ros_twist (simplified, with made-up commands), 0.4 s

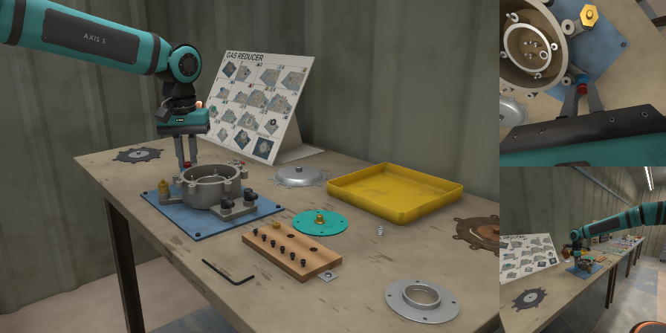R 712 7 63, 2 1 -100, -67 74 -1, 17. Base. Camera 194 -791 383, 62 70 -34, 74 -68 -5

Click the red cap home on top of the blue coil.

twist: {linear: {x: 0.000, y: -0.002, z: 0.001}, angular: {x: 0.00, y: 0.00, z: 0.00}}
gripper: {position: 0.032}
cmd_vel: {linear: {x: 0.000, y: 0.000}, angular: {z: 0.000}}
